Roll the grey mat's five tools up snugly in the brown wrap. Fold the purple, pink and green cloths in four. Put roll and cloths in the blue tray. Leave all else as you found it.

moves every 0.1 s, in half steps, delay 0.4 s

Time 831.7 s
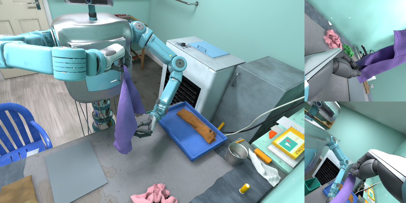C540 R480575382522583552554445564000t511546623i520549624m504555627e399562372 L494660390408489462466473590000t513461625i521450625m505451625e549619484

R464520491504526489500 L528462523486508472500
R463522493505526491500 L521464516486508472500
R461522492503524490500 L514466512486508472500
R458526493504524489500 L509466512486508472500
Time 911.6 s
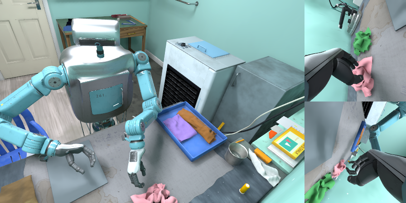C540 R448671345568538437568499573026t515526624i521568625m504568625e337655388 L506681341543588481528507596032t515477624i521429626m504430625e515663437

L481516469e491472479
L477522459e484466475
L480528459e480466475
L488532464e482470479
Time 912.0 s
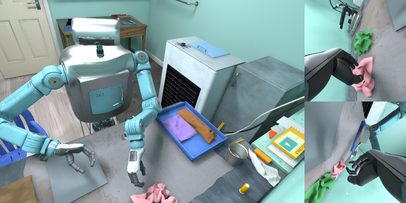C540 R448671345568537437568499573026t515526624i521568625m504568625e337656389 L506681341544588481528507596032t515477624i521429626m504430625e515663437

L496534470e486476483
L505530480e492484491
L505526487e494492494
L507524492e497496496
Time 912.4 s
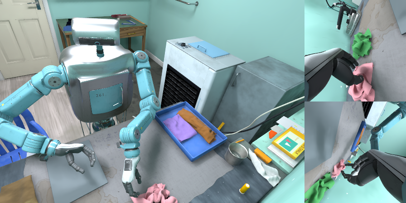C540 R448671345568537437568499573026t515526624i521568625m504568625e337656389 L501686332544588481528506596035t515478624i521428626m504428625e512656432

L508526493e499496497
L512524495e501496498
L511524497e500498500
L513524498e502500501
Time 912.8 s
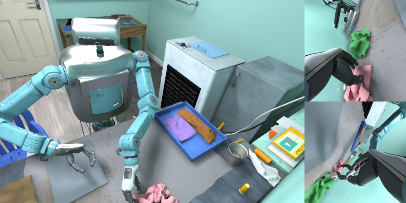C540 R448671345568537437568499573026t515526624i521568625m504568625e337656389 L502692329544588481528507596035t515478624i521428626m504428625e509652429

L512522500e503502502
L509512500
L503504502
hold
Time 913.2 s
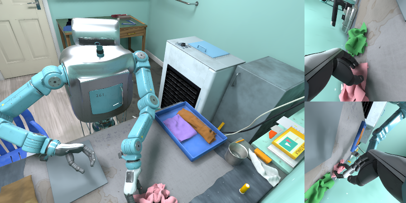C540 R448671345568537437568499573026t515526624i521568625m504568625e337656389 L504698327544588481528507596035t515478624i521428626m504428625e509652429

Lt500498501i500504500m500503500
Lt500496501i500506500m500505500
Lt500496500i500506500m500505500
Lt500494500i500507500m500505500
